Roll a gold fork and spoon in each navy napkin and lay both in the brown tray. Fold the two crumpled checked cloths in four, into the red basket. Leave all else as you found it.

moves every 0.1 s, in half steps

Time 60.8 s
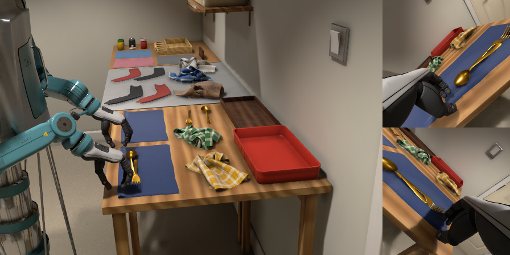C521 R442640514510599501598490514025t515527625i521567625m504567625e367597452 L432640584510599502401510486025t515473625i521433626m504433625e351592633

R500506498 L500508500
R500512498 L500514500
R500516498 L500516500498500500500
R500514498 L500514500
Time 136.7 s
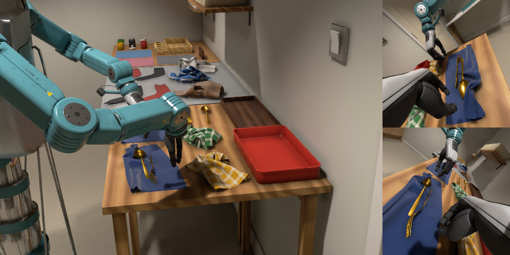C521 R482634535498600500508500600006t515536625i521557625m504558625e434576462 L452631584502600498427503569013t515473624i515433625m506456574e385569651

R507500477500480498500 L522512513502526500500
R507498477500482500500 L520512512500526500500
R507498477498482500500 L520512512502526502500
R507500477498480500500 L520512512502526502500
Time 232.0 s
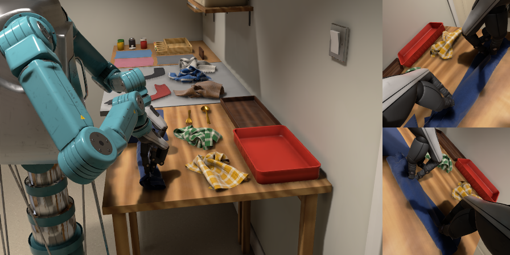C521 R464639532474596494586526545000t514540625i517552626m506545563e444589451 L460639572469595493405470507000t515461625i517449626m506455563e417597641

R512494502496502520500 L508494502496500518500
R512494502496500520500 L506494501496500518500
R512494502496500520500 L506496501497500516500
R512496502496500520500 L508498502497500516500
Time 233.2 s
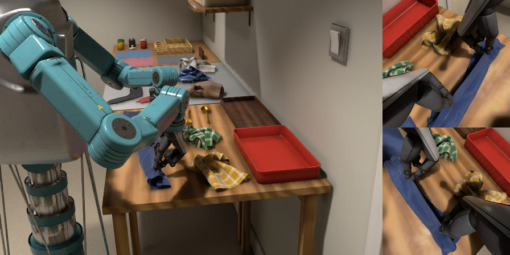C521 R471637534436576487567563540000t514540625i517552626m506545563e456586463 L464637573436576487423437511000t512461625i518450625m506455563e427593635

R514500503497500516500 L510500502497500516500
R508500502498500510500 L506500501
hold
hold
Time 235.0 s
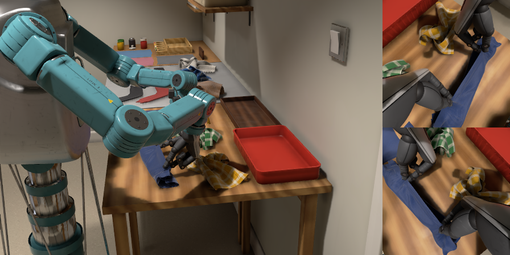C521 R478638535423562484553576537000t514540625i517552626m506545563e462585473 L469638574423561484437424513000t510459624i518451625m506455563e433589630

R512508502499500504500 L507508504e511490498
R510508502499500504500 L507508504501500504500e509492496
R510510500499500504500 L506508501499500504500
R510510500499500504500 L506508501499500504500
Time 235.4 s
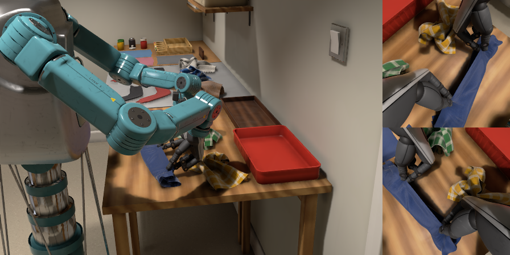C521 R480640536421559483550578537000t514540625i517552626m506545563e463585477 L470640574421559484439422514000t510459624i518451625m506455563e436587629

R510508502499500504500 L506506501
L504504501500500502500
hold
hold
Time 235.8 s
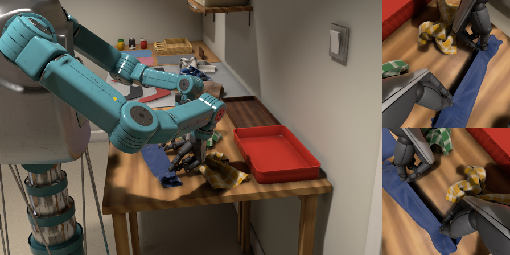C521 R481641536420557483549579537000t514540625i517552626m506545563e463585478 L471641574420557483441421514000t510459624i518451625m506455563e436587628

hold
Rt503519492i503481492m500500501 L498500502t506481493i502517492
R500498500t502508496i501492496m500499505 L498498502t505492497i500506497m500501504
R500496500t502496499i499505499m500501507 L498496500t505505500i498492500m500500506
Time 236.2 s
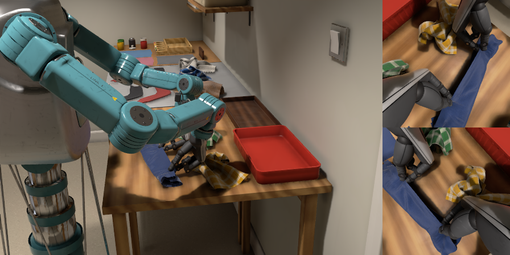C521 R481641536420558483549579537000t514540625i517552626m506544564e463585478 L471640574420557483441421514000t510459624i518450625m506456564e436587628

R500494500t501492500i498510500m500499509 Lt505509500i497486501m500502508
R498496498t502491501i498511500m500499507 L498496500t506510500i498487500m500501507
R498496500 Li499492500m500501504
Rt500498500i499503500m500500502 Lt500503500i500498499m500500502
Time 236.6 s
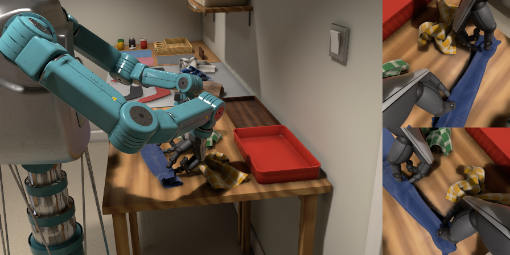C521 R481640536420558483549579536006t515531625i515562625m506543574e463585478 L470640574420557484441421514006t516468624i515437625m506457573e436587629

Li500501500m500499502
hold
hold
R508498502500500498500 L508498502501500496500
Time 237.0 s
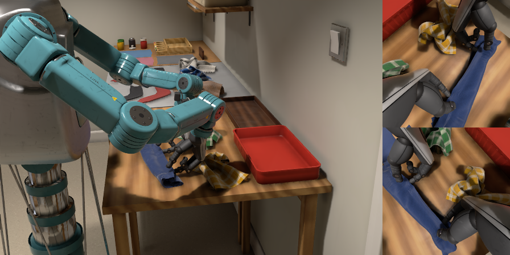C521 R481639536420558483549579537006t515532624i515562625m506544574e464585478 L471640574420557484440421514006t515469624i516438625m506456574e436587629

R516496503501500494500 L518498504501500494500
R520496504502500492500 L522500504502500492500
R520496504502500490500 L520498502502500490500
R516490503503500484500 L516490501503500484500
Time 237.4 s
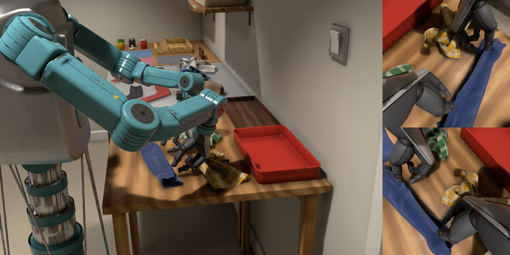C521 R485639537424563484554575538006t515532624i515562625m506544574e464584478 L475639575424563484435425513006t515469624i516438625m506456575e437586628

R510482502505500476500 L510482502505500476500
R502480500506500471500 L504478501506498473500
R498482500508500471500 L500478500508498471500
R494482499508498473500 L494480499508496471500
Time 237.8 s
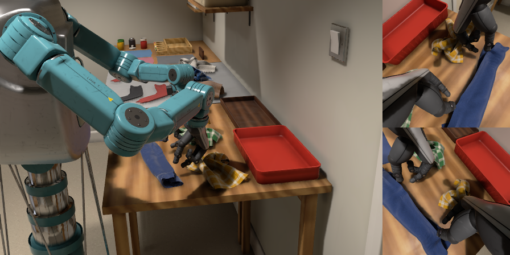C521 R487635537439578487569560541006t515532624i515562625m506544574e462583471 L477635575439578487421440508006t515469624i516438625m506456575e435586634

R490482498508496473500 L490482498508496473500
R488482498508496473500 L488480500510494473500
R488482498508496473500 L488480498510494471500
R488482498508496471500 L488482498510494471500
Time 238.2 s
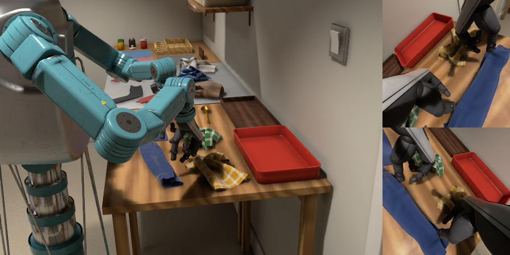C521 R485632537457590490578542546006t515532624i515562625m506544574e459583463 L475632575458590491409458501006t515469624i516438625m506456575e431587639

R488484498508496473500 L488482498509494475500
R492490498505498485500 L492488498505498485500
hold
L500500500500500500500
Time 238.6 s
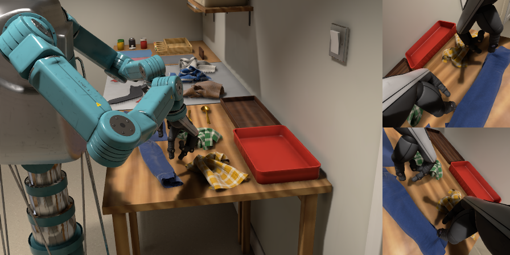C521 R484630536467594493581533548006t515532624i515562625m506544574e456583459 L474630575467594493406466498006t515469624i516438625m506456575e429588640

hold
R498500500500500500500t500497500i500503500 Lt500503500i500496500
R493500503501498494500t500491500i500508500 L495500497503500495500t500509500i500491500
R487500505500494488500t500486500i500514500e497498493 L487500493504502491500t500514500i500485500
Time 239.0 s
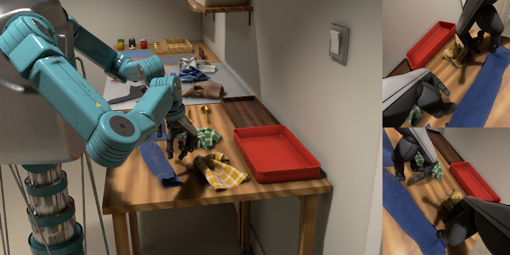C521 R483630537469595493581530549013t515527624i515566625m506544575e456584459 L473630574469595494405469498014t515473624i516433625m506456575e429588640

R482500507501492486500t500483500i500517500 L483500492502502488500t500517500i499483500
R482500507501492486500t500482500i500518500 L483500492502502488500t500518500i499482500
R482500509501494486500t500483500i500516500 L483502492504502489500t500518500i500482500
R482500507501494486500 L483502492504502489500i500488500
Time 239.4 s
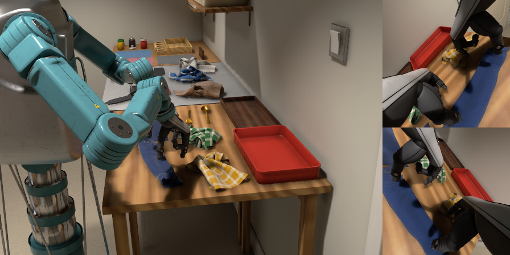C521 R480630538480598492582521554044t515507625i515588625m506544575e455584457 L470630573477597497403477499046t515494624i515411626m506456575e427590640

R484500507501492486500 L483500492505502487500e498500502
R484500507501492486500 L484500490505502487500
R484504507502492488500 L486502491502502488500
R485506505506492491500 L485506493502502490500
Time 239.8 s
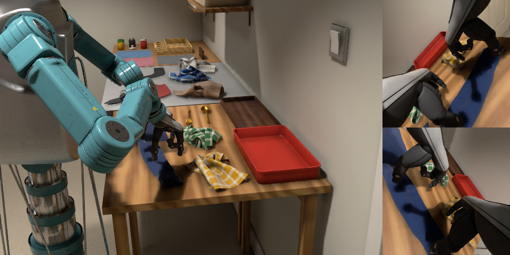C521 R477631540490599493580512559050t515503624i515590625m506544575e453585456 L467630571487599500401487500052t515499624i515408625m506456575e426591640

R485508503506494493500 L487508495500500490500
R485510503506494493500 L487508493500500490500
R487508505506492493500 L487508493500500490500
R487508505506492493500 L487510493500500490500
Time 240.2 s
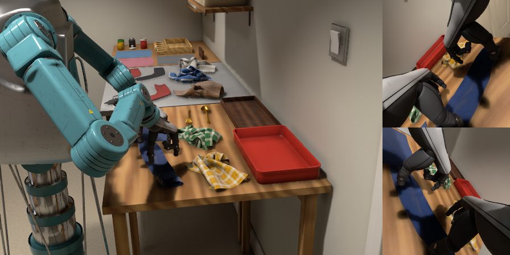C521 R474632541496600496577505564050t515503624i515590625m506544575e449587454 L464632570495600500400495500052t515499624i515408625m506456575e424593640

R487510503507494493500 L487510495500500490500
R487508503506494493500 L487510495500500492500
R491504502503496495500 L493506496499500494500
hold
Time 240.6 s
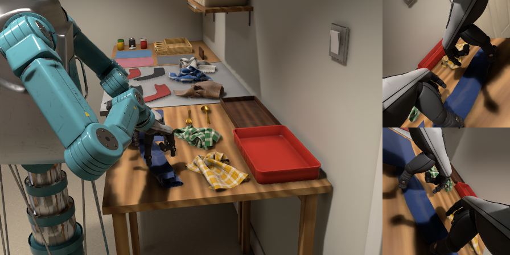C521 R472634542500600500575500566050t515503624i515590625m506544575e447587452 L462634569500600500400500500052t515499624i515408625m506456575e421594641

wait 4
L502500502
hold
hold
hold
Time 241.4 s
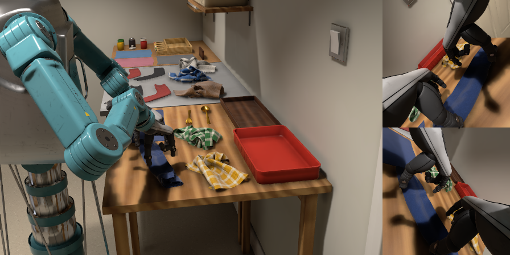C521 R472634542500600500575500566050t515503624i515590625m506544575e447587452 L463634569500600500400500500052t515499624i515408625m506456575e421594641

R498506500t500505500i500496500 L498504500t500494500i500505500
R498510500i500495500m500500499 L494510499
R498512500t500502500i500498500m500500499 L494512499i500505500
R498510502t500503500i500497500 L494510499t500495500i500505500
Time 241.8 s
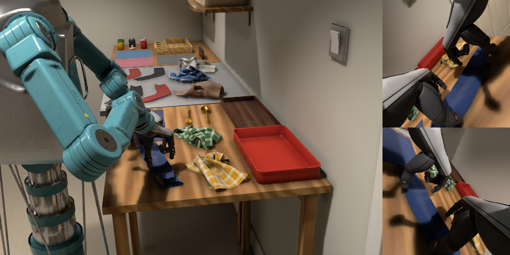C521 R472636542500600500575500566044t515506624i515587625m506544574e446588452 L462636569500600500400500500044t515494624i515413625m506456575e420595641

R498510502t500501500i500499500m500500501 L494510499i500503500m500500499
R498512500i500499500m500500501 L494512499t501490500i501509500m500500497
R498512500 L496512497t500498500i500502500m500501500
R498510500 L496510497t500492500i500509500m500500499
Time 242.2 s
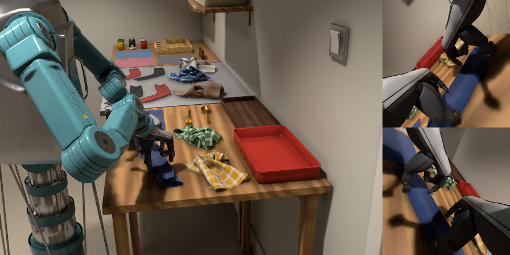C521 R471638542500600500575500566043t515507624i515586625m506544575e445589452 L461638569500600500400500500034t515487624i515419625m506457573e419596641

R498506500 L496506499t500503500i500497500m500500502
Lt500503500i500497500m500500501
hold
hold
hold
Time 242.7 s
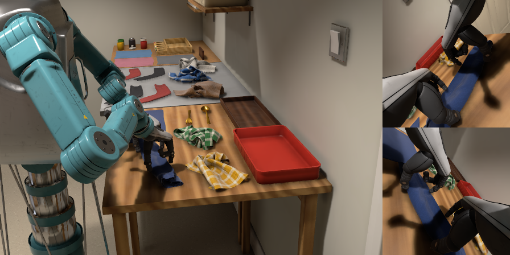C521 R471639542500600500575500566043t515507624i515586625m506544575e445589452 L460638569500600500400500500038t515489624i515417625m506457574e419596641

R500504500 L500504500
R500510500 L500510500
R500512500 L500512500
R500512500 L500512500
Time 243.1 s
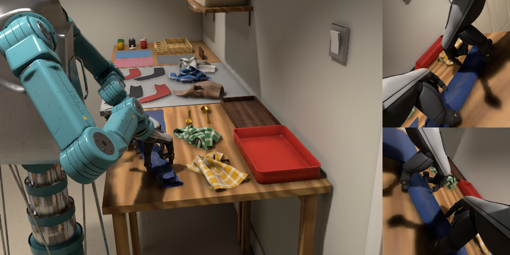C521 R471640541500600500575500566043t515507624i515586625m506544575e444589452 L460640569500600500400500500038t515490624i515417625m506457574e418596640

R500510502 L500512500
R500510502 L500512500
R500512500 L500510500
R500512498 L500510500
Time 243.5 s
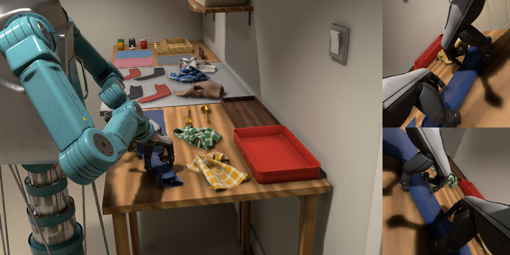C521 R471643542500600500575500566043t515507624i515586625m506544575e443590453 L460642569500600500400500500038t515490624i515417625m506457574e418597640

R500510500 L500510500
hold
L500502500
hold
hold
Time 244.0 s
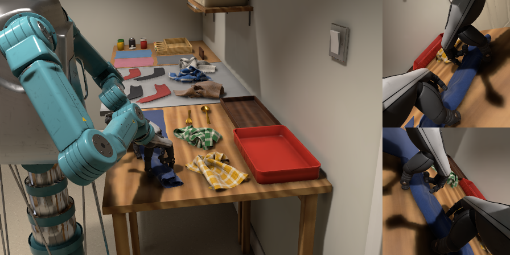C521 R471644542500600500575500566043t515507624i515586625m506544575e443591453 L460644569500600500400500500038t515490624i515417625m506457574e417597640

Rt500503500i500496500 Lt500495500i500504500
R500500498t500504500i500495500 Lt500494500i500505500
Rt500504500i500495500 L498500500
Rt500504500i500495500 Lt500496500i500505500
Rt500504500i500495500 Lt500497500i500505500
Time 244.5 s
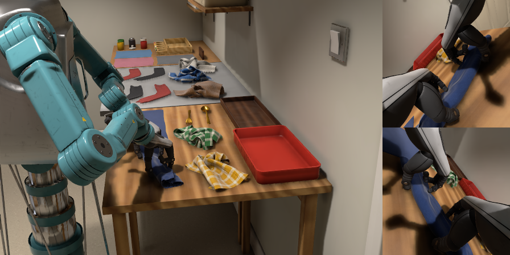C521 R471644542500600500575500566036t515511624i515580625m506544575e443590452 L460644569500600500400500500030t515484624i515422626m506457574e417597640

Ri500495500 Lt500497500i500505500
Rt500504500i500495500 Lt500496500i500505500
Rt500504500i500495500 Lt500496500i500505500
Rt500504500i500495500 Lt500496500i500505500
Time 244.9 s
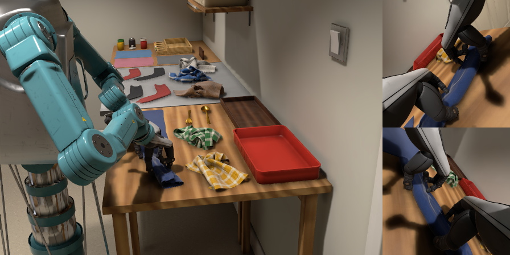C521 R471644541500600500575500566029t515516624i515574625m506544575e443590452 L460644569500600500400500500023t515480624i515428626m506457574e417597640

Rt500504500i500495500 Lt500496500i500506500
Rt500504500i500495500 Lt500496500i500506500
Rt500504500i500495500 Lt500496500i500506500
Rt500505500i500495500 Lt500496500i500506500
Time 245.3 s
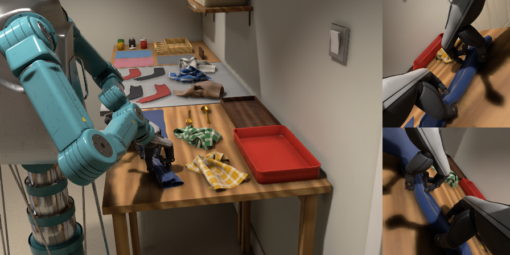C521 R471644542500600500575500566022t515520624i516569626m506544575e443590453 L460644569500600500400500500016t515476624i515434626m506457574e417597640

Rt500505500i500495500 Lt500495500i500506500
Rt500505500i500495500 Lt500495500i501506500
Rt500505500i500494500 Lt500495500i501507500
Rt500505500i500494500 Lt500495500i501507500
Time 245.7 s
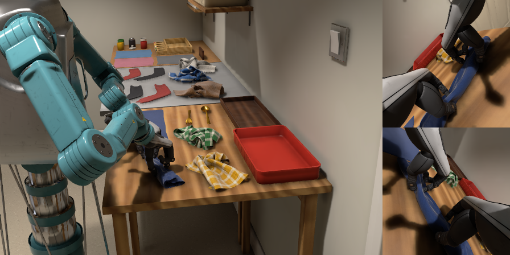C521 R471644542500600500575500566014t515524625i516564626m506544575e443590453 L460644569500600500400500500007t515471625i516441626m506457574e417597640

Rt500506500i500494500 Lt500495500i501507500
Rt500507499i501492499 Lt500495500i501508499
Rt500503499i501491499 Lt500494500i501508498
Rt500508498i501491497m500500499 Lt500494500i501508498
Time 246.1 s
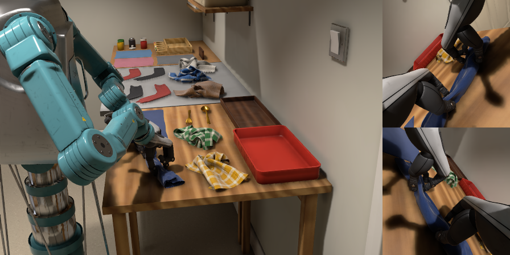C521 R471643542500600500575500566012t515525625i515561627m506544575e443590453 L460644569500600500400500500001t516467625i517447626m506457574e417597640

Rt501513497i502487496m500500497 Lt499493499
Rt501518496i503484494 Lt499496499i500502500
Rm500500497 Lt500490497i501508497m500500499
Rm500500497 Lt500485495i502514495m500500497
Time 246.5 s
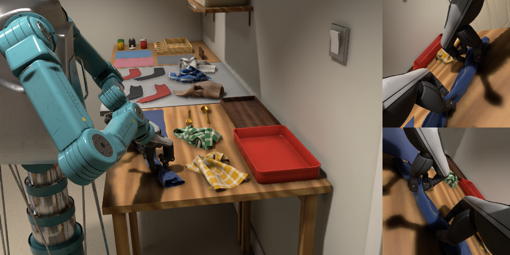C521 R471643542501600500575500566004t516530624i516555625m506544572e443590453 L460644568500600500400500500000t516466625i517448626m506457574e417597640

Rt500511497i502490497m500500497 Lt501482494i503516494
Rt500513496i502489496m500500497 Lt501481494i503515494m500500497
Ri502488496m500500497 Lm500500497
R496508499t500514496m500500497 Lm500500497
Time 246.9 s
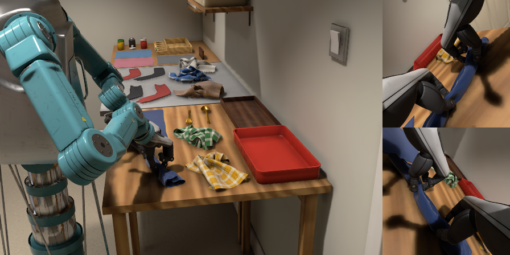C521 R471643542501600500575500566004t516531624i517555625m506544568e443590452 L460644569500600500400500500000t517466625i517451625m507457571e417597640

R496508497m500500497 Lm500500497
R495508497m500500497 L498502500m500500497
Ri502488495m500500497 Lm500500497
L498502502t500480494m500500497
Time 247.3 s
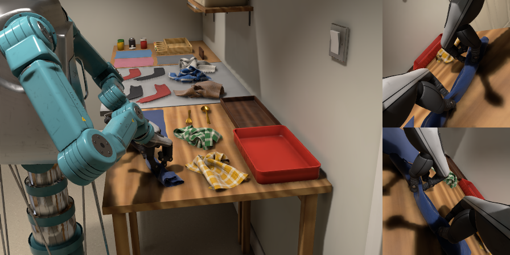C521 R471643542501600500575499566000t516536623i517553625m506544565e443590452 L460644568500600500400500500000t517466625i517451625m507456567e417597640

R497508495m500501498 L498502502m500500497
Rt500509497
R497508495 L498502500i503514494m500499498
hold
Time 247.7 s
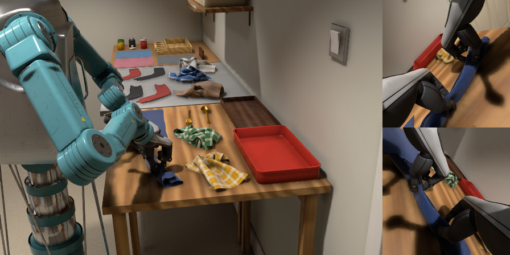C521 R471643541501600500575499566000t516536623i517553625m506545563e443590452 L460644569500600500400500500000t517466626i517451625m507456564e417597640

R497508495 L498504500
R495508495 Lm500499499
L496502501
Le505496503
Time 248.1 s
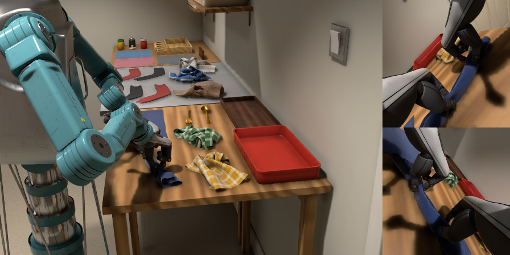C521 R470643541501600500575499566000t516536623i517553625m506545563e443590452 L459644568500600500400500500000t517466626i517451625m507455563e417598640

hold
hold
hold
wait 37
R499504496t500513496i502485494 L500498500t500476492i503518492
